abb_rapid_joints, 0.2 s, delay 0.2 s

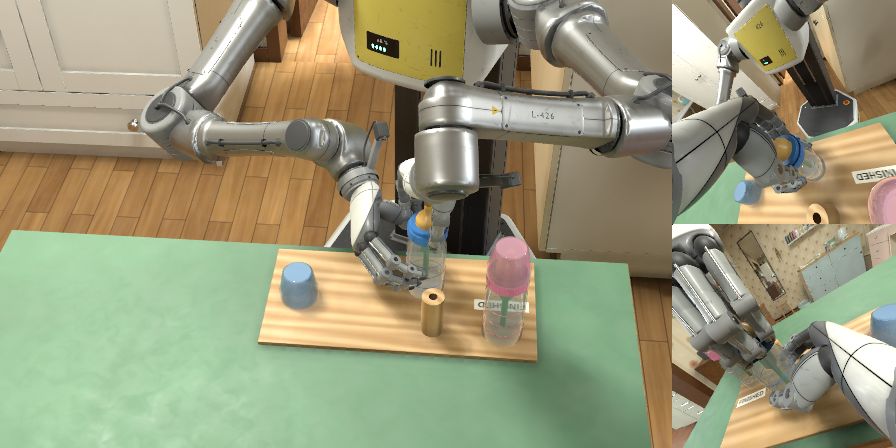R joints 61 22 -52 108 -154 53 -63, 554 227 64, 0 91 -41, 100 -1 -1, 51, tips 13 17 134, 25 83 135, 7 84 135, -11 82 131. L joints 81 64 -54 96 137 -103 -81, 553 235 140, 1 -2 -100, 79 62 -1, 50, tips 13 -18 134, 25 -83 135, 7 -85 135, -11 -76 131. Torso joints 575. Camera 1473 617 1106, -62 -36 -70, -47 88 -4
T_ROB_R: MoveAbsJ [60.9,22.3,-52.1,108.0,-154.3,53.3,-63.0], vmax, fine, tool0;
T_ROB_R: g_MoveTo 50.7;
T_ROB_R: Set_thumb [13.0,16.8,134.0];
T_ROB_R: Set_index [25.0,83.3,135.4];
T_ROB_R: Set_middle [6.7,84.1,135.1];
T_ROB_R: Set_ring [-11.3,82.3,131.4];
T_ROB_L: MoveAbsJ [81.2,64.0,-54.1,95.6,137.0,-103.2,-81.2], vmax, fine, tool0;
T_ROB_L: g_MoveTo 49.5;
T_ROB_L: Set_thumb [13.3,-18.2,134.1];
T_ROB_L: Set_index [24.6,-83.0,135.5];
T_ROB_L: Set_middle [6.6,-84.9,135.4];
T_ROB_L: Set_ring [-11.0,-76.2,131.0];
Set_torso [575.3];

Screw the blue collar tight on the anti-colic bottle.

T_ROB_R: MoveAbsJ [60.8,22.4,-52.1,108.1,-154.4,53.2,-63.0], vmax, fine, tool0;
T_ROB_R: g_MoveTo 36.1;
T_ROB_R: Set_thumb [16.0,54.7,123.1];
T_ROB_R: Set_index [23.6,61.9,131.1];
T_ROB_R: Set_middle [6.5,71.7,132.1];
T_ROB_R: Set_ring [-11.3,77.6,130.5];
T_ROB_L: MoveAbsJ [100.3,56.9,-80.7,93.4,136.8,-115.7,-127.9], vmax, fine, tool0;
T_ROB_L: g_MoveTo 35.0;
T_ROB_L: Set_thumb [15.8,-51.7,125.0];
T_ROB_L: Set_index [22.6,-62.3,131.0];
T_ROB_L: Set_middle [6.5,-71.3,131.9];
T_ROB_L: Set_ring [-11.0,-74.3,131.1];
